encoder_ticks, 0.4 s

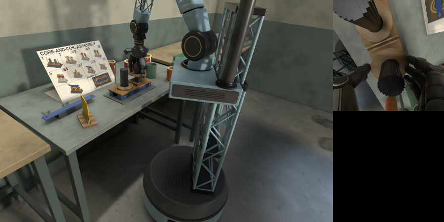R joints 32 25 -3 138 5 17 12, 412 -247 905, 1 0 -100, 62 -79 0, 91, tips 0 -59 176, 30 56 178, 0 55 178, -30 55 178. Torso joints 533. Base. Camera 137 994 1394, 4 -85 -53, -99 -10 8
2414,2331,2010,3614,2105,2245,2184,91,0,-59,176,30,56,178,0,55,178,-30,55,178,533,0,0,2048

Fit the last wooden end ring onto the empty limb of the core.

2417,2346,2011,3608,2107,2229,2183,77,0,-45,177,30,56,178,0,56,178,-30,55,178,533,0,0,2048
